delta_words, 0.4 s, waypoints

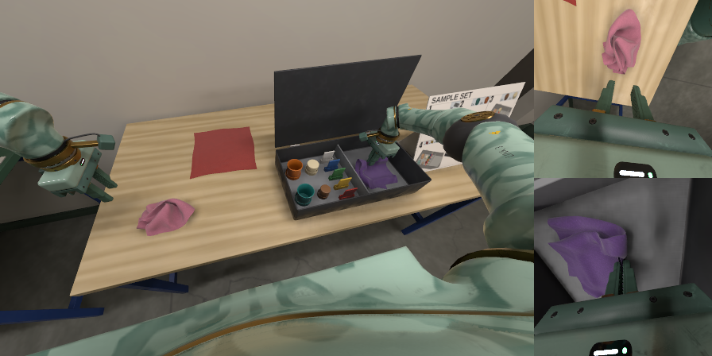R 436 574 483, 2 100 -7, -22 7 97, 4. L -400 386 230, 0 100 0, 21 0 -98, 30. Base. Head -14 55. Camera 606, 0 82 57, 100 0 0

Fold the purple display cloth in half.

R left 3 down 1 away 1 close 4 L right 0 B500500500
